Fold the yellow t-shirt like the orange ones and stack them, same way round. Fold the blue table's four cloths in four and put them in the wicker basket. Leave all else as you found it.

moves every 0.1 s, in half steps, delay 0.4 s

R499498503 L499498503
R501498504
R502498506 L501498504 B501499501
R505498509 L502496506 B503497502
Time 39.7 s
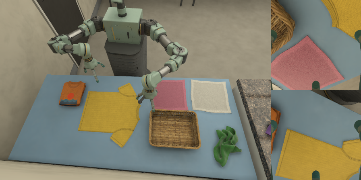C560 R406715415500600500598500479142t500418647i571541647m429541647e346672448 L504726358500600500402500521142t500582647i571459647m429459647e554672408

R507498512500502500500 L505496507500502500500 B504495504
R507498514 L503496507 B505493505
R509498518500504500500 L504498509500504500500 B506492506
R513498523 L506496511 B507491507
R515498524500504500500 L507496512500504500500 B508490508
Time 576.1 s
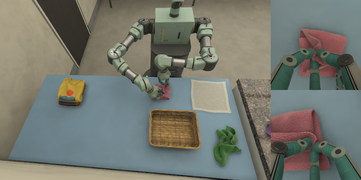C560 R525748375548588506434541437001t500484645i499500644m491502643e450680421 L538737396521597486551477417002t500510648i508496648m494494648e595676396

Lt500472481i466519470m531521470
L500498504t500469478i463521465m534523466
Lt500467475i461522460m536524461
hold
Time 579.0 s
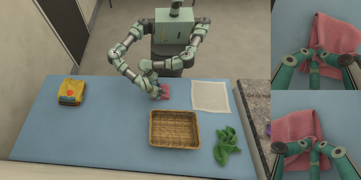C560 R524748375548588506434541437001t500484645i499500644m490502643e450680421 L524748401544588485563457435001t500509647i508496647m495494647e567680406

R504498494t500496500i508504500m495503500 Lt500477486i472516478m524519479
R504496494t500501500i500500501 Lt500483491i478512485m518515486
R504494494
R504492492t500504499i496498499m504498499
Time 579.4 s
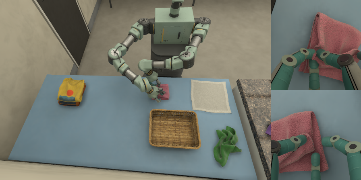C560 R524748373548588506433541437041t500469646i523513646m475514646e450680421 L524748401544589485563458434001t500509647i507496647m496493647e567680406

R504488492t500508498i490494497m510494498 Lt500482490
R504484492t500509497m511494497
R504478494t500505499i495497499m506496499
R504474494t500494502i507504502m493504502
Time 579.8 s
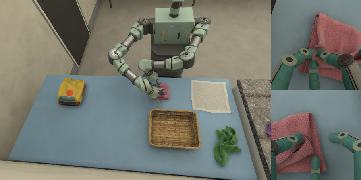C560 R525748372548588506434541437053t500466647i530517647m470517646e451680420 L524748401544589485563458434002t500510647i508496648m496493647e567680406

R504470494
R505466496
R505470496t500497500
hold
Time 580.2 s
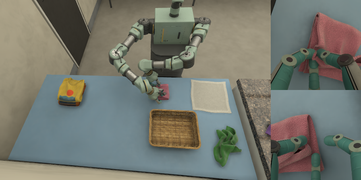C560 R525746370548588506433541437033t500474644i522512644m480512644e452679419 L524748401544589485562458434002t500510647i508496648m496493647e567680406

R504488500
hold
hold
hold
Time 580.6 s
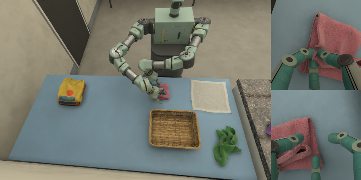C560 R525741369548588506433541437051t500467647i529517647m471516647e453677419 L524748401544589485563458434002t500510647i508496648m496493647e567680406

R503502507501502508500 L501498502498500501500i478512485m518515486
R506506515502506516500 Lt500491494i487507490m509510491
R508510521505510524500 Lt500508498i505497497m492500498
R507512523507514529500 Lt500519499i517490499m480493499
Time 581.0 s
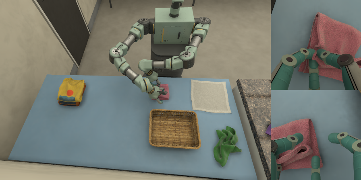C560 R526740369548588506433541437052t500466646i530517647m471517647e453676419 L524748401544589485563458434002t500510647i508496648m496493647e567680406

R507512523509518535500 L503496501499500503500t500521500i519489500m477492501
R507514523509518541500 Lm481492501
R504512516507518542500 L503496501500498504500t500505501i507496501m491495501
R500512511507516542500 L501496504500498504500m495497500
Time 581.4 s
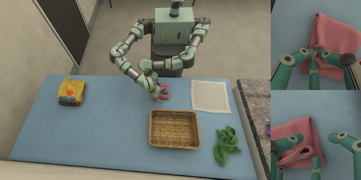C560 R526741370542590506430537439052t500466646i530517647m471517647e455674418 L524748401544588484563457435003t500511646i508496646m496493646e567680406

R492512507504516539500 L501494504500500504500t500499500
R484512508505514537500 L498494505500500506500m498499501
R478510508504512533500 L496494506501502508500
R471508507503510525500 L494494507500500511500
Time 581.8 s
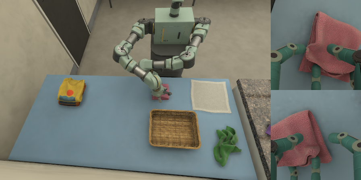C560 R526744374521597508417522449052t500466646i530517647m471517647e462668415 L524748401543589484563458435045t500531647i526485647m474485646e567680405

R465506504502506516500 L491494505501502515500m501500500
R458506503e497502499 L489494506502500516500m502501500e520520490
R456506502 L485492506503502518500
R453504500 L481494507503500518500
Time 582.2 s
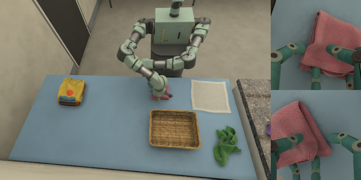C560 R523747375503599510410507456052t500466646i530517647m471517647e470664412 L523747402539591484565460435046t500530647i526485647m472484647e569680405

R456502502 L479492508501500519500
R458500501 L479494508501500519500
R465498503 L483492506500502517500
R470496500 L485488506502502516500
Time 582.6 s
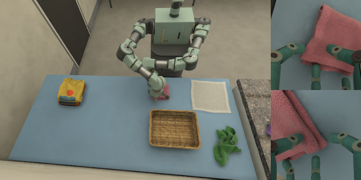C560 R516748375498599511409502458052t500466646i530517647m471517647e470663412 L521747402531594485568467434044t500530646i526485647m474485647e571682403

R479486501 L489480506503504514500
R485476501 L492472507503504514500
R490464502 L496464508503504514500
R494460500 L497460510502504512500
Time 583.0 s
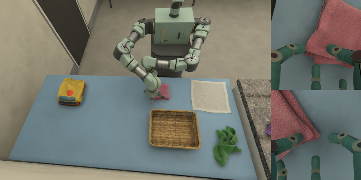C560 R510749375498599511409503458052t500466646i530517647m471517647e465663415 L518746403523596485570473434044t500530646i526485647m474485647e574685402

R498458501 L499458509504504509500
R500462500 L501462508503504507500
R501472502 L502472506
R501484502 L503484503501502504500
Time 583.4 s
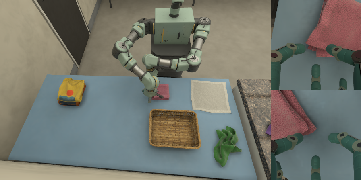C560 R506745375498599511409502458052t500466646i530517647m471517647e463661416 L515742404514598487571481432044t500530646i526485647m474485647e576685401

hold
hold
hold
R499494503498502501500t500504500i496498500m504498500 L504496500500506500500t500502500i502499500m498499500
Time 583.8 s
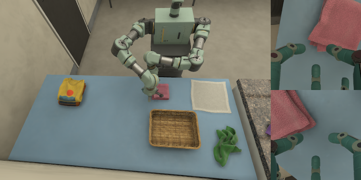C560 R506740374498599511409502458052t500466646i530517647m471517647e462658417 L515738405510599488570484430044t500530646i526485647m474485647e578682400

R495490504498504501500 L509494501500510500500
R489486506496508501500t500504500i496497500m504498500 L513492500503518501500
R488484507496510501500t500504500i496498500m504498500 L515492499503520501500
R486482507496512500500t500504499i495497498m505497498 L516490496503524501500
R484482508496512500500t500514495i482490492m518490492 L518490496503526501500
